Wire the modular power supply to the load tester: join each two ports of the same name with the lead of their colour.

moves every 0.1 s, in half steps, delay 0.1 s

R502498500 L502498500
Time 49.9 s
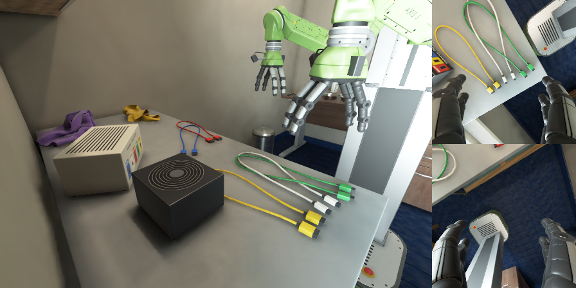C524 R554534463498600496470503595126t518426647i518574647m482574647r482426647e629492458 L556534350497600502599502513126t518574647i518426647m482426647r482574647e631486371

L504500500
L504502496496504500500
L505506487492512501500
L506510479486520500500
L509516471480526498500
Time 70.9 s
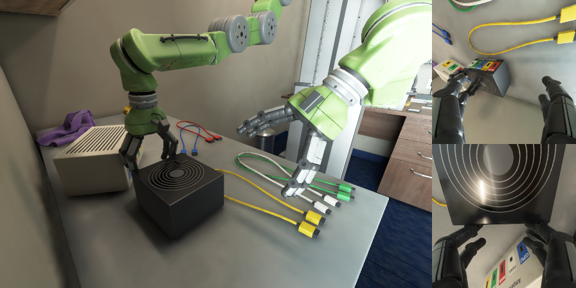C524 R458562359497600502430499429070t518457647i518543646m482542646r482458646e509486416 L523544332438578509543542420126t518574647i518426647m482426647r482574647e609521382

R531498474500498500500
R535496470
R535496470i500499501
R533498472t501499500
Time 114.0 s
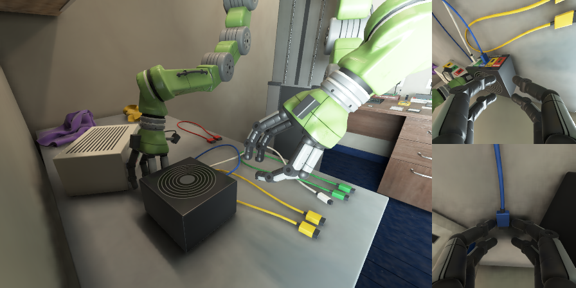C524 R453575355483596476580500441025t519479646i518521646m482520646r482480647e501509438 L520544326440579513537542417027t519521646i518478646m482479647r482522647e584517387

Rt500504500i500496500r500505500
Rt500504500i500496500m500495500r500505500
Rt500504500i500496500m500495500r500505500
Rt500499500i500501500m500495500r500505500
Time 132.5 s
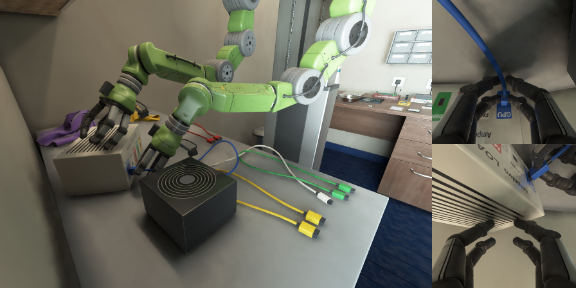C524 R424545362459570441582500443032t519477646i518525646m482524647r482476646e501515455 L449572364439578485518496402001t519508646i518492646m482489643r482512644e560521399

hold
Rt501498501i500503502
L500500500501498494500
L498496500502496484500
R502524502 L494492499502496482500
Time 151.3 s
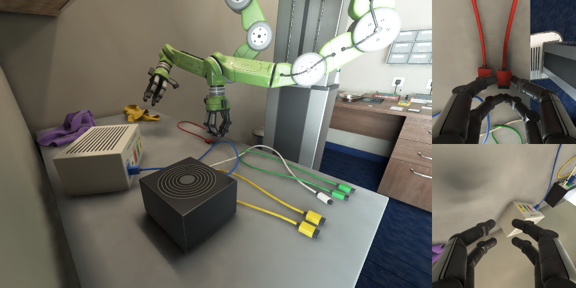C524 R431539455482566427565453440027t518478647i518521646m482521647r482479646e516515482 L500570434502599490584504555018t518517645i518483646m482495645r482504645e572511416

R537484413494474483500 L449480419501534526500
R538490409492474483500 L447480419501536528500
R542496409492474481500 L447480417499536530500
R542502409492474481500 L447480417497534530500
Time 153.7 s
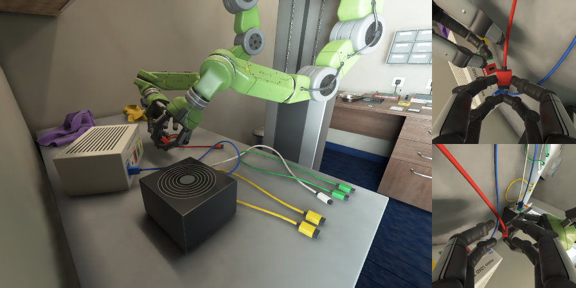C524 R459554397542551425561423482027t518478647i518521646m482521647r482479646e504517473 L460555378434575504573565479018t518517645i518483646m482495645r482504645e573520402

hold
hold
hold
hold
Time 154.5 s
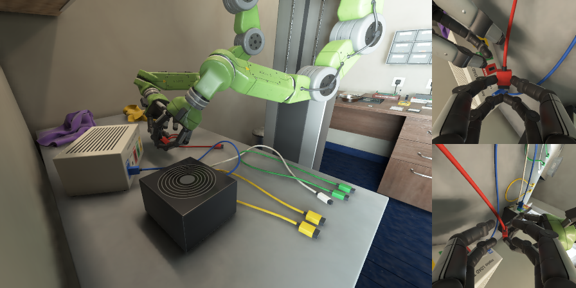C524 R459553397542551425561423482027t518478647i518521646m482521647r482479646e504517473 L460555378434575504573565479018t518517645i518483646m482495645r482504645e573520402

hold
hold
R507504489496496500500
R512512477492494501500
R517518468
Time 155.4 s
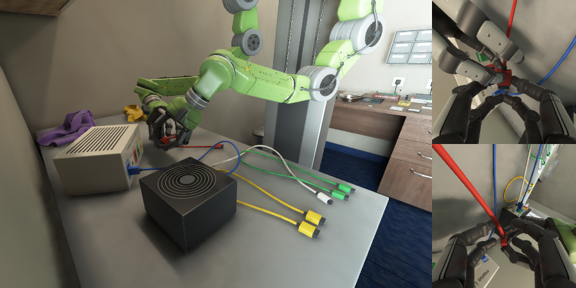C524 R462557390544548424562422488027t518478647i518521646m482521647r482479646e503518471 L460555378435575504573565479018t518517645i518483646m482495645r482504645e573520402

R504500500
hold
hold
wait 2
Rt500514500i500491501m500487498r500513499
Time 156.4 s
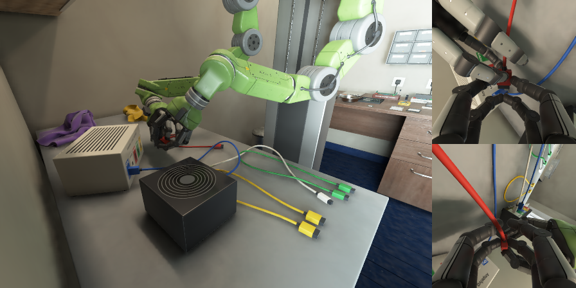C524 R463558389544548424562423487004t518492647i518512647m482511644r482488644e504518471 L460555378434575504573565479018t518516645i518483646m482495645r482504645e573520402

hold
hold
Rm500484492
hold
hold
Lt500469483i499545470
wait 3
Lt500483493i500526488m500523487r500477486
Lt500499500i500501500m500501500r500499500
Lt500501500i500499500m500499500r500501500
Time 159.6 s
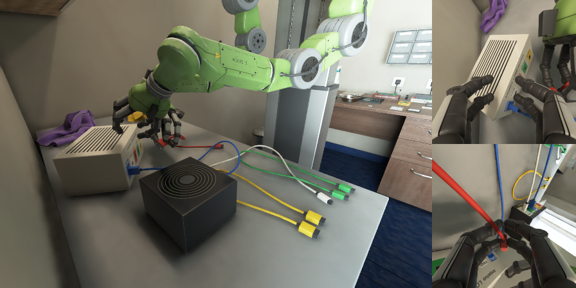C524 R462559389527563427565432466000t518492647i518508647m482511644r482488644e512518473 L440542374434568532571543555036t518526647i518474647m482474647r482526646e550507388

R498504496529536523500 L439488491549476485500
R498504496529538523500 L449498492539480486500
R498504496529540523500 L463510494531484489500
R498504496527540525500 L479518496521488492500
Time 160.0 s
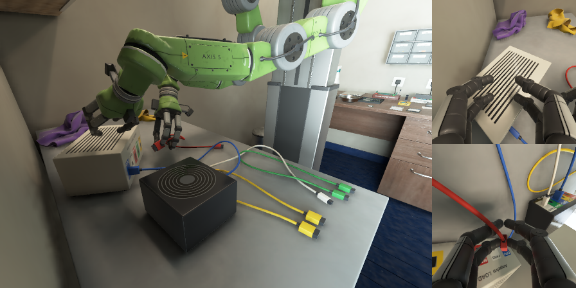C524 R460561388498580440561453436000t518492647i518508647m482511644r482488644e519518477 L427540372435562544563511576036t518526647i518474647m482474647r482526646e536495380

R500506496525538525500 L496522498511494495500
R500506496523538526500 L502520500
R497506494523540528500 L504518500500498500500
R495508494521538528500 L502516502
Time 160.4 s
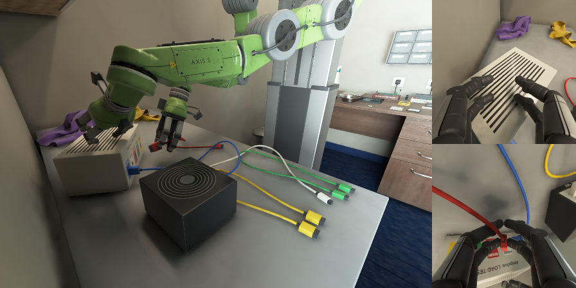C524 R458563388468586460545477414000t518492647i518508647m482511644r482488644e521517477 L424544371436560548560500580036t518526647i518474647m482474647r482526646e531491377

R493512495519534524500 L502518502
R485518494514528521500 L504520502500500500500
R477528492510520515500
R475532495507512509500 Lr500499501
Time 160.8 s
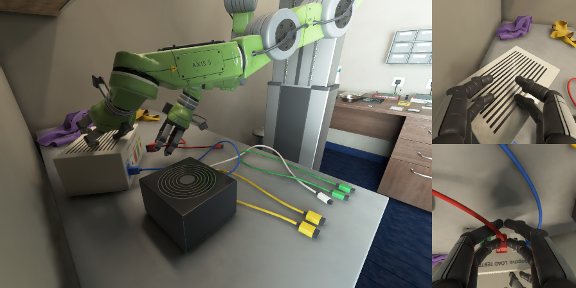C524 R456565387446582482525496403000t518492647i518508647m482511644r482488644e519517469 L424545371435559547559501581036t518526647i518474647m482475646r482527646e531490377

R479524496 Lm500499501
R488514497500502502500 Lm500498501
hold
Lr500498501
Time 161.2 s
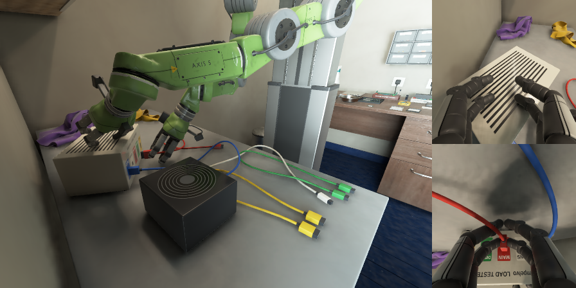C524 R452570386441580488519500402000t518492647i518508647m482511644r482488644e517518465 L424545371435559547559500581036t518526647i518474647m482475646r482527646e531490377

Lm500497501
hold
Lm500497501r500498501
R498500500
R496502500 Lm500496501r500497501
hold
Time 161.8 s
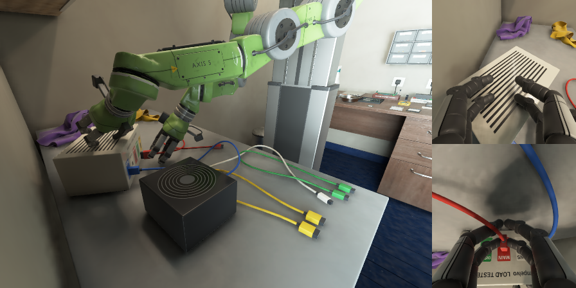C524 R451570386441580488519499402000t518492647i518508647m482511644r482488644e517518465 L424545371435559547559500581036t518526647i518474647m482475646r482527646e531490377

hold
Lr500497501
Lm500496501
hold
L502520504
Lm500496501
hold
Lm500495501
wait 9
Lm500494501
hold
hold
hold
Lr500497500
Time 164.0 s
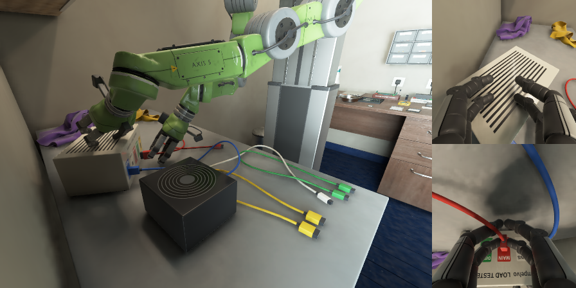C524 R451570386441580488519500402000t518492647i518508647m482511644r482488644e517518465 L424545371435559548559500581036t518526647i518474647m482474646r482526647e530490376

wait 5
R496502498502500500500
R492504499506502499500 Lm500496502
R488504499506502499500
R490502497504500500500
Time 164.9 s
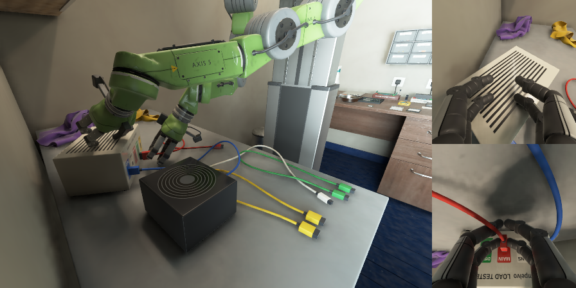C524 R450571386441580491518502402000t518492647i518508647m482511644r482488644e516518463 L424545371435559547559500581036t518526647i518474647m482474647r482526647e530490376

R492502499 Lr500496500
R492502499
R492500499 Lm500495501
R492500497
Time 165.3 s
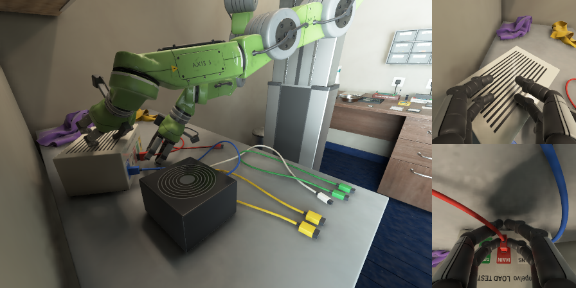C524 R448571385441580491519503402000t518492647i518508647m482511644r482488644e515518462 L424545371435559547559500581036t518526647i518474647m482474647r482527647e531490377

R492500499
R492500499 Lm500495501r500495500
R492500499
R488498499 L504520504
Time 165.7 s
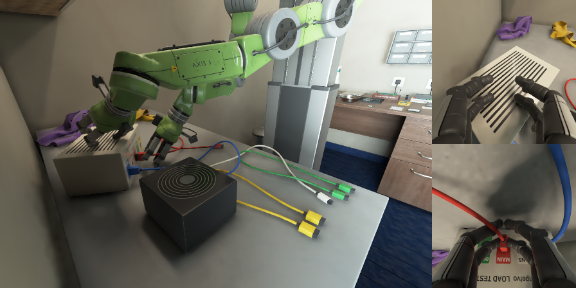C524 R447571385441580491519503402000t518492647i518508647m482510643r482488644e515518461 L424545371435559547559500581036t518526647i518474647m482474647r482526647e530490377

R486496498 L506520503
R483496496500502500500 L506520503
R479494494
R479494494 L506520501m500498501r500498500
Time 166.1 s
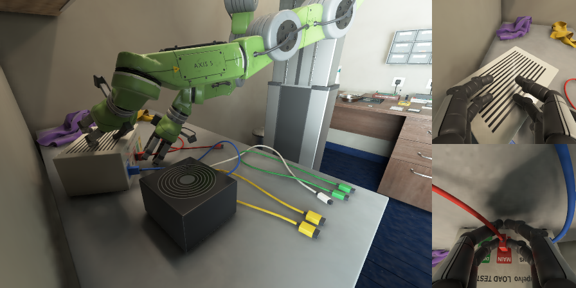C524 R446571385441581492518504402000t518492647i518508647m482510643r482487645e514517460 L424545371434559547559500581036t518526647i518474647m482472647r482524647e531491377

R481498496 Lr500499500
R488498497 Lm500499501
hold
Lm500499500r500500499
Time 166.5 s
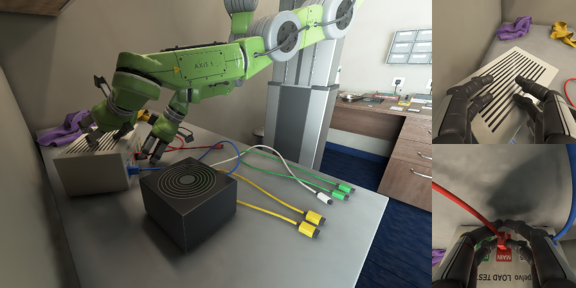C524 R444571385441581492518503402000t518492647i518508647m482509642r482487645e514517459 L424545371434559547559501581036t518526647i518474647m482472647r482524647e531491377

Lm500501500
Lr500501500
R490498497 L506520501m500501500
Lm500501500
Lr500501501
R492500497 L504520502m500502500
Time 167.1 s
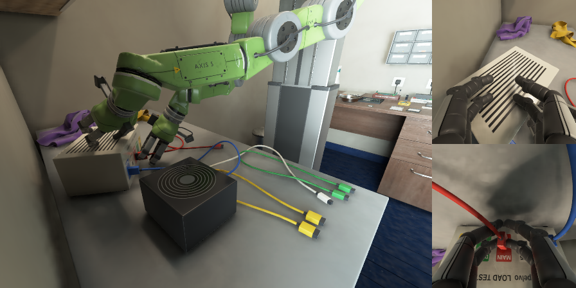C524 R444571385441580492518503402000t518492647i518508647m482509642r482487645e514517459 L424545371434559547559501581036t518526647i518474647m482472647r482525646e532492377

R496502498 L502520502r500502501
R498502498 L500520502m500502500
R500504500 L500520502
R500504500 Lm500501500
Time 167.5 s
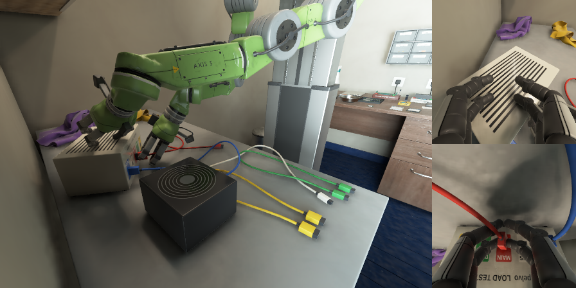C524 R445571385441580492518503402000t518492647i518508647m482509642r482487645e514517460 L424545371434559547559501581036t518526647i518474647m482474647r482526646e531491377

hold
hold
R506502499502504500500 Lr500499501
R512502499504508498500
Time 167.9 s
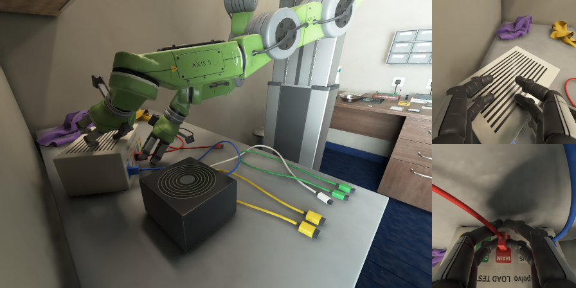C524 R445571385441580492518503402000t518492647i518508647m482509642r482487645e514517460 L424545371435559547559501581036t518526647i518474647m482475647r482527646e530490376

R514500498506510497500
R514498498506510497500 Lm500499500r500498501
R508498499504508500500
R502500500
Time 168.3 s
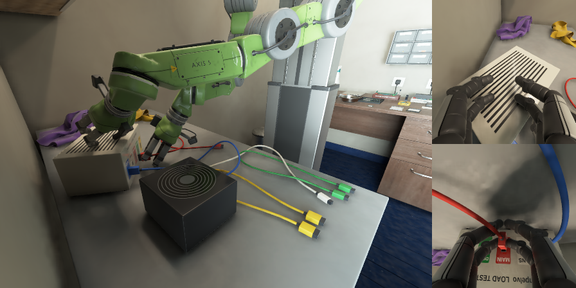C524 R448571384442581498512506401000t518492647i518508647m482510643r482487645e514516457 L424545371435559547559500581036t518526647i518474647m482475646r482527646e530490376

Lm500499500r500498501
Lr500498501
Lm500499500r500497502
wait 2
R496500500500502502500
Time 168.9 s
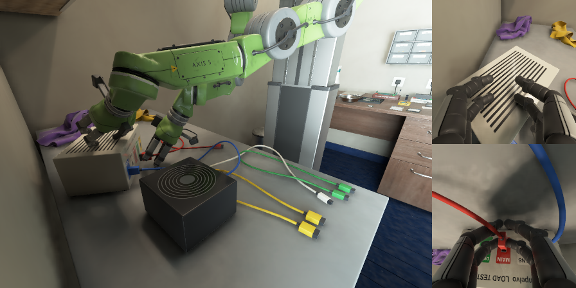C524 R448571384441581500510507401000t518492647i518508647m482510643r482487645e513516456 L424545371435559548559500581036t518526647i518474647m482474646r482526647e530490376

R494500501500506504500 Lr500498501
R494500501500508504500
R494500501502508504500
R492500499 Lr500498500
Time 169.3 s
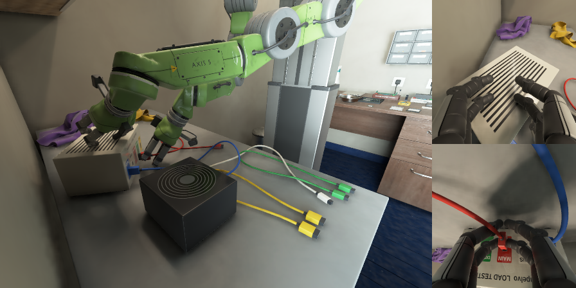C524 R447571385439580503506508400000t518492647i518508647m482510643r482487645e513516455 L424545371435559548559500581036t518526647i518474647m482474646r482526647e530490376

R492500499
R492500499 Lm500500501
R492500499
R492500499
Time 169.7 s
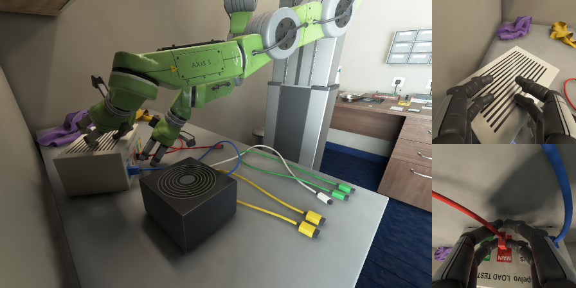C524 R446571384439579504504509400000t518492647i518508647m482510643r482487645e512515453 L424545371435559548559500581036t518526647i518474647m482474646r482527647e530490376

R492500501 Lr500497500
R490500499
R490500499 L505520506
R488498499
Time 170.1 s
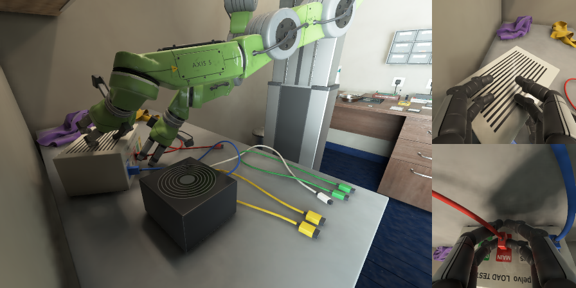C524 R444571384439579504505509400000t518492647i518508647m482509642r482487645e512515452 L424545371435559547559500581036t518526647i518474647m482474647r482527647e531490376

R486498498 L507520505r500497500
R484498498 L507520505
R484498498 L509520505
hold
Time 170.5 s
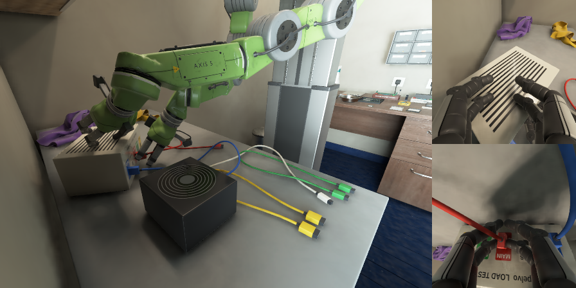C524 R443571384439579504505509400000t518492647i518508647m482509642r482487645e511515452 L424545371434559547558501581036t518526647i518474647m482473647r482525647e531491377

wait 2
Lm500502499
Lr500500501
Lm500503499
hold
Lr500502500
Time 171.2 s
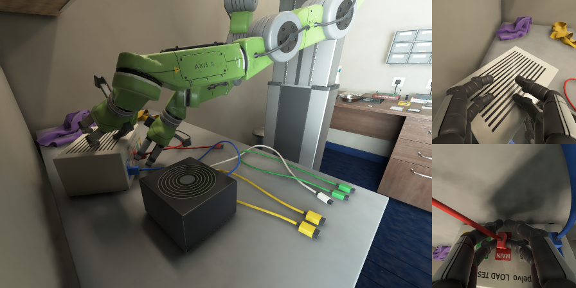C524 R443570384439579504505509400000t518492647i518508647m482509642r482487645e511515452 L425545371434559547559500581036t518526647i518474647m482474646r482524647e532492377

hold
R494500501 L502520502r500503500
R496502500 L500520502m500500501
R498504500 Lm500499501r500503501
R500504502 L500520504
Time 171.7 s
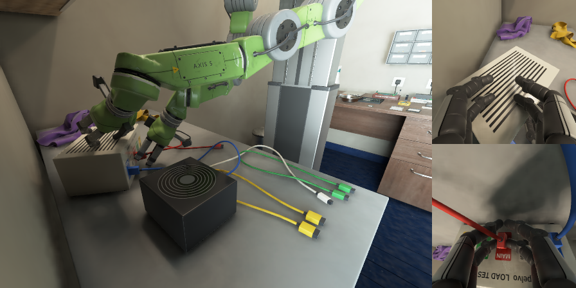C524 R443571384439579504504509400000t518492647i518508647m482509642r482487645e511515452 L424545371434559547559500581036t518526647i518474647m482477646r482526646e531491377

R500504502 Lm500497501
Lm500496502
Lm500495502r500500502
Lm500494502
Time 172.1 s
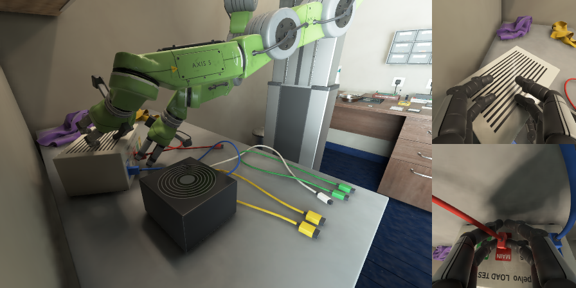C524 R443571384439579504505509400000t518492647i518508647m482509642r482487645e511515452 L424545371435559547559500581036t518526647i518474647m482478646r482527646e530490376

Rm500489496r500514494 L503520506m500493502
Rm500496499r500505498 Lm500493502
Rt500499500i500501500m500501500r500499500 Lm500492502
Rt500498500i500502500r500499500 Lm500492501r500500501
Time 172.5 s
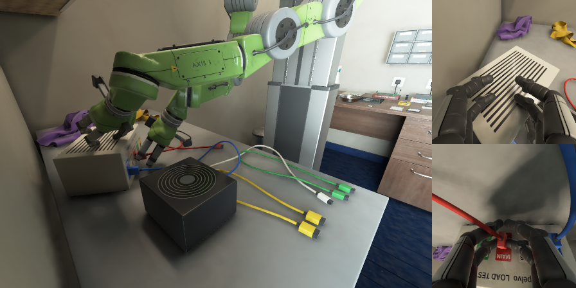C524 R443571384439579504505509400000t518492647i518508647m482510643r482486645e511515452 L424545371435559547559500581036t518526647i518474647m482477646r482527646e530490376

Rt500497500i500503500m500502500r500499500 Lm500491501
Rt500497500i500503500m500502500r500498500 Lm500491501
Rt500493500i500507500m500507501r500494500
Rt500490500i500509500m500512503r500491501
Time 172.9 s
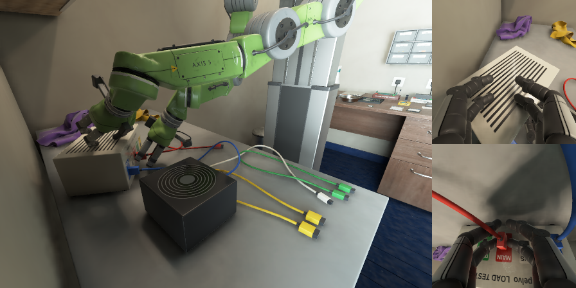C524 R443571384439579504504509400006t518489647i518511646m482512643r482484645e511515452 L424545371435559547559500581036t518526647i518474647m482474646r482527646e530490376

Rr500494501 Lr500499502
Rt500496500m500507503
Ri500502500m500507503r500501501
Rm500508503r500503501
Rm500509503r500503500 Lm500497501r500500501
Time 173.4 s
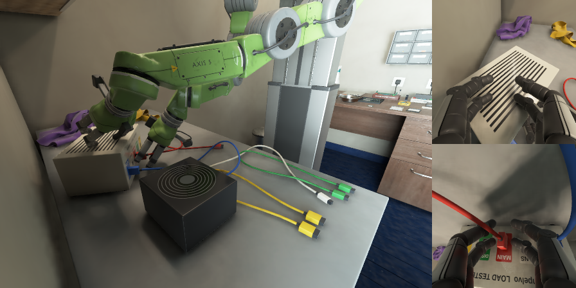C524 R443571384439579504505509400024t518480647i518519647m482520645r482477647e511515452 L424545371435559548559500581036t518526647i518474647m482471647r482526647e530490376

R500498500498500498500m500509503
R504496502498498496500m500510503 Lm500498501
R510494503497494494500m500508502 Lm500498501
R517490506497492492500m500502500 Lm500498501
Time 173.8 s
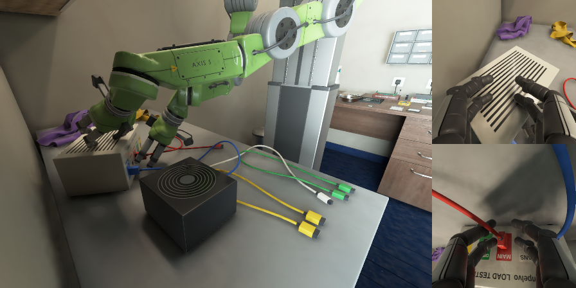C524 R444570384440580502506507400024t518480647i518520647m482528648r482480646e512515453 L424545371435559548559500581036t518526647i518474647m482472647r482527647e530490376

R521486508495492490500m500495499 Lm500498501
R521486508495492490500m500492498 Lm500499501
R519488508495492490500m500492499 Lr500498500
R517490506495494490500
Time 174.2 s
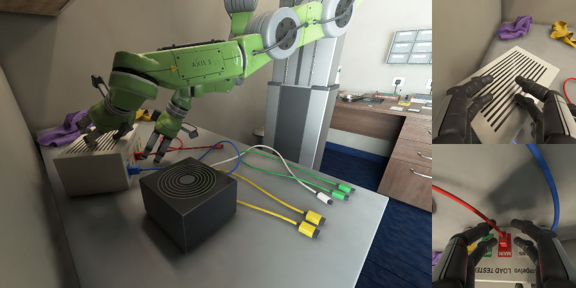C524 R449567385445584496513503401024t518480647i518520647m482524647r482480646e514515458 L424545371435559547559500581036t518526647i518474647m482472647r482527647e530490376

R515492504497494492500 Lm500500501
R513494505497496494500t500501499
R508496503498496496500 Lr500497500
R504498504
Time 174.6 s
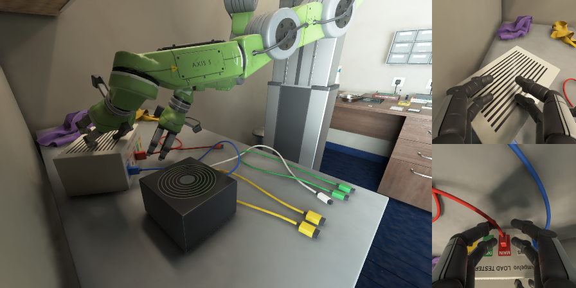C524 R453566386450586492516500401024t518480647i518520647m482520647r482480646e515515461 L424545370435559547559500581036t518526647i518474647m482473647r482528647e531490376

R502498502500500498500 Lr500496500
Lm500500501
Lm500501500
Lr500495500
R498502500
R492508501
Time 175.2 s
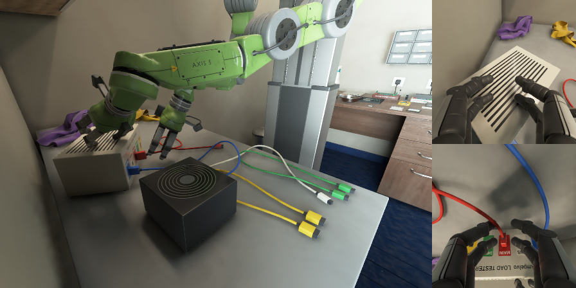C524 R453566386451587491517500401024t518480646i518520647m482520647r482480646e515515462 L424545370435559547559501581036t518526647i518474647m482473647r482528647e531490376

R484516502
R484518502 Lm500502500r500494500
R488516499500498500500
hold
